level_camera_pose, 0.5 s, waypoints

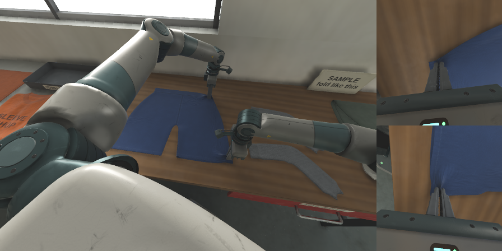R 190 612 264, 0 100 0, 16 0 99, 5. L 132 614 675, 0 100 -1, -16 -1 -99, 3. Base. Head 32 54. Camera 1433, 0 81 59, 100 0 0
R548653316500600500516500599005 L533653419500600499484499401003 B500500500 E500500

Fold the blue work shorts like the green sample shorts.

R544634317503600499515500599000 L528639419504600500484500401005
